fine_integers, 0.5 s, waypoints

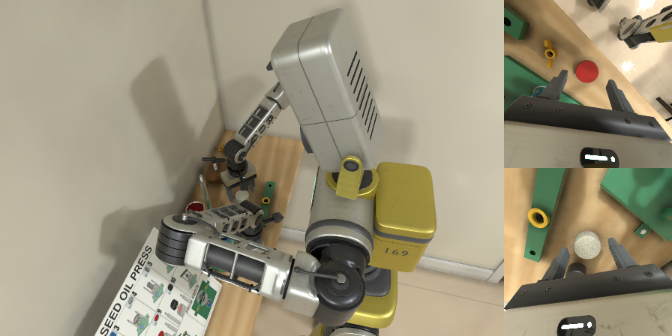R 381 -250 35, 0 0 -100, 74 68 0, 73. L 276 -21 48, 0 0 -100, -46 89 0, 72. Base. Camera 79 511 1049, 21 -64 -74, -97 -24 -7
38070,-25041,3518,12654,28751,4,7252,27618,-2122,4834,7494,-30472,63,7220,0,0,0

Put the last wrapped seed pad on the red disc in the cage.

38021,-25042,2812,12637,28757,5,4352,27619,-2119,4836,7497,-30478,67,7221,-25,-2,1
